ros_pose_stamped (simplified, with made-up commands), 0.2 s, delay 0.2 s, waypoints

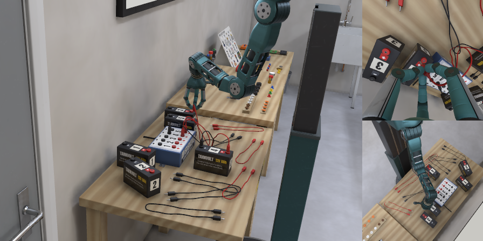R 398 -203 162, -1 13 -99, -13 98 13, 5, tips 0 -5 150, 12 7 150, -12 7 150. Base. Camera -56 1632 888, 25 -89 -39, -95 -30 6
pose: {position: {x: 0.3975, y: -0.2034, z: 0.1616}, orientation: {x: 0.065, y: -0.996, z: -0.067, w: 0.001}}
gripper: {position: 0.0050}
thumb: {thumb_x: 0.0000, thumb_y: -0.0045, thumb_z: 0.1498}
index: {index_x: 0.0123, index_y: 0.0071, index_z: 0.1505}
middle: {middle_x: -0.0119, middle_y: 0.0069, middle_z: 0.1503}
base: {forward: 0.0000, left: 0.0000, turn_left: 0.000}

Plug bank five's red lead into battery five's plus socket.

pose: {position: {x: 0.3964, y: -0.2033, z: 0.1576}, orientation: {x: 0.056, y: -0.947, z: -0.310, w: -0.055}}
gripper: {position: 0.0000}
thumb: {thumb_x: 0.0000, thumb_y: -0.0031, thumb_z: 0.1490}
index: {index_x: -0.0066, index_y: 0.0022, index_z: 0.1396}
middle: {middle_x: 0.0060, middle_y: 0.0029, middle_z: 0.1405}
